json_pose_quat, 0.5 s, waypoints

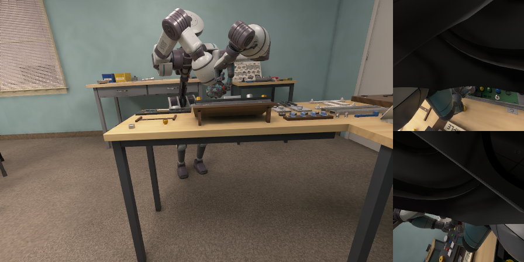R 746 10 880, 98 18 8, 18 -98 -9, 0, tips 24 42 133, 27 70 136, 8 56 79. L 736 10 893, -6 -2 -100, 95 31 -6, 0, tips 24 -43 134, 28 -68 136, 9 -54 82. Base. Camera 1579 -406 969, -91 28 -31, 31 95 -5
{"right": {"position": [0.746, 0.010, 0.880], "rotation": [0.099, -0.677, -0.030, -0.729], "gripper": 0.000, "thumb": [0.024, 0.042, 0.133], "index": [0.027, 0.070, 0.136], "middle": [0.008, 0.056, 0.079]}, "left": {"position": [0.736, 0.010, 0.893], "rotation": [0.019, -0.587, -0.809, 0.024], "gripper": 0.000, "thumb": [0.024, -0.043, 0.134], "index": [0.028, -0.068, 0.136], "middle": [0.009, -0.054, 0.082]}, "base": [0.000, 0.000, 0.000]}

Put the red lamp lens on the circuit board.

{"right": {"position": [0.747, 0.010, 0.880], "rotation": [0.100, -0.678, -0.030, -0.728], "gripper": 0.015, "thumb": [0.024, 0.033, 0.133], "index": [0.025, 0.082, 0.135], "middle": [0.008, 0.054, 0.087]}, "left": {"thumb": [0.024, -0.048, 0.132], "index": [0.028, -0.065, 0.134]}}
